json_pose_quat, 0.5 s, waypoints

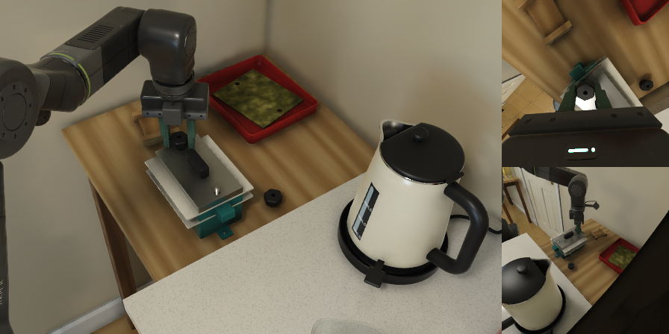R 520 -375 110, 0 0 -100, -32 -95 0, 33. Camera -223 -273 838, 65 -21 -73, -28 -96 3
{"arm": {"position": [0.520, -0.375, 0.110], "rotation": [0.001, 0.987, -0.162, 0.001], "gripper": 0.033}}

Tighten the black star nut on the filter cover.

{"arm": {"position": [0.519, -0.374, 0.110], "rotation": [0.000, 0.985, -0.170, 0.000], "gripper": 0.048}}
